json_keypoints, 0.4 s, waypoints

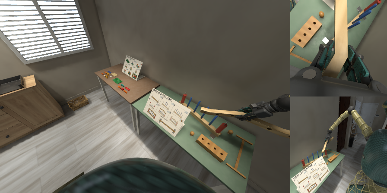R 748 -460 324, 24 32 -92, 97 -14 20, 37. Base. Camera 128 29 883, 69 26 -68, 35 -94 0
{"arm": {"points": [718.9, -498.7, 434.1, 720.0, -455.8, 318.5, 775.2, -463.8, 330.0]}, "base": [0.0, 0.0, 0.000]}

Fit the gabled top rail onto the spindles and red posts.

{"arm": {"points": [718.8, -411.8, 420.2, 776.9, -393.9, 314.1, 812.4, -409.4, 341.5]}, "base": [-0.1, 0.0, 0.000]}
